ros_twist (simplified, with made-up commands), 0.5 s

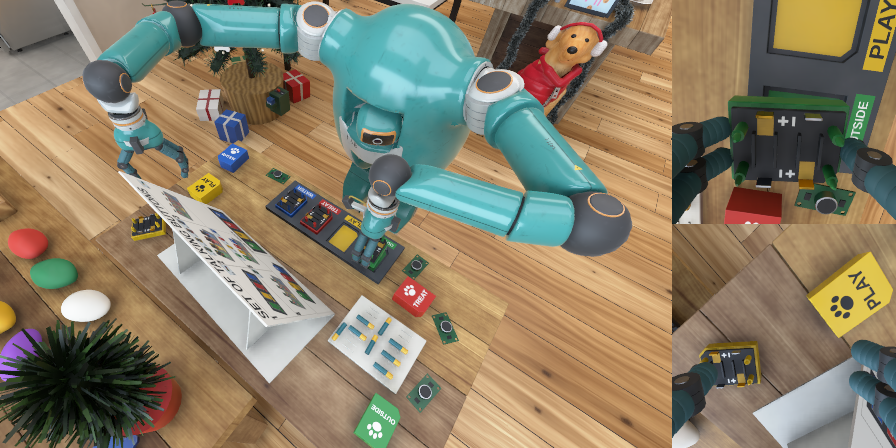R 546 -331 133, 1 1 -100, -81 59 0, 89, tips 0 -54 145, 12 53 147, -12 53 147. L 369 171 77, 0 0 -100, -100 -7 0, 71, tips 0 46 146, 12 -42 147, -12 -42 147. Base. Camera 741 319 711, -48 -32 -82, -60 80 4

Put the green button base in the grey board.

right_twist: {linear: {x: 0.000, y: 0.000, z: 0.000}, angular: {x: 0.00, y: 0.00, z: 0.00}}
right_gripper: {position: 0.090}
right_thumb: {thumb_x: 0.000, thumb_y: 0.000, thumb_z: 0.000}
right_index: {index_x: 0.000, index_y: 0.000, index_z: 0.000}
right_middle: {middle_x: 0.000, middle_y: 0.000, middle_z: 0.000}
left_twist: {linear: {x: -0.012, y: -0.007, z: -0.011}, angular: {x: 0.00, y: -0.01, z: -0.11}}
left_gripper: {position: 0.056}
left_thumb: {thumb_x: 0.000, thumb_y: 0.000, thumb_z: 0.000}
left_index: {index_x: 0.000, index_y: 0.000, index_z: 0.000}
left_middle: {middle_x: 0.000, middle_y: 0.000, middle_z: 0.000}
cmd_vel: {linear: {x: 0.000, y: 0.000}, angular: {z: 0.000}}
